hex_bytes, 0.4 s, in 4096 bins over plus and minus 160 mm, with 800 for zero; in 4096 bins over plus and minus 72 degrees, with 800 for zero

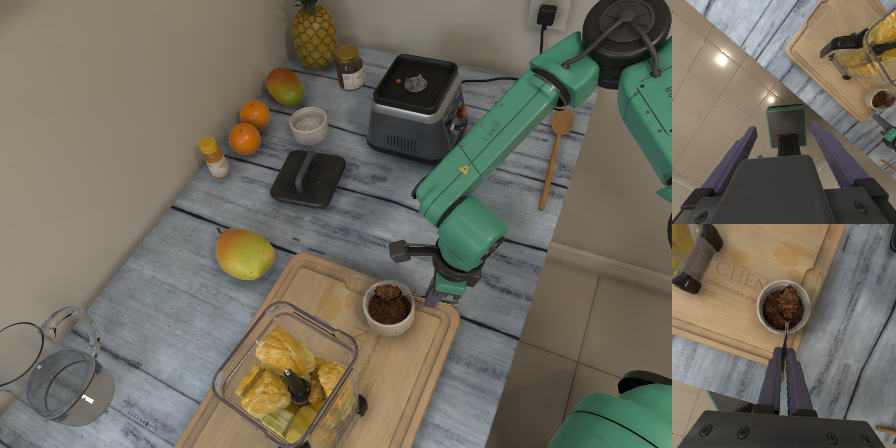R 47 758 393, -21 97 12, 19 -8 98, 6. L 48 471 2, 0 100 0, -31 0 95, 80. Camera 859, -12 80 59, 99 15 0

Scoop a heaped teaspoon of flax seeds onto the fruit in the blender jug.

903848542835813720FFF800800800800800800000
